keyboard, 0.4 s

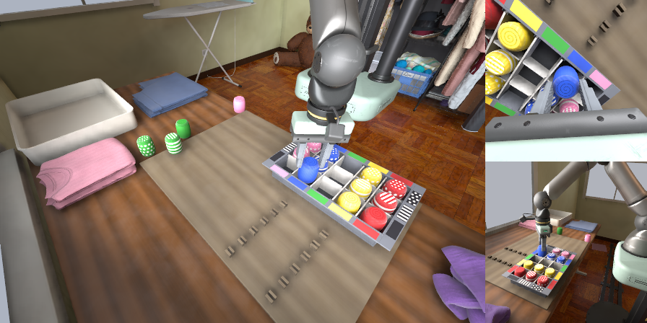R 154 348 367, 0 100 0, -100 0 3, 41. Camera 450, -1 69 73, 100 1 0

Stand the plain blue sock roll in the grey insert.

> f29 x10
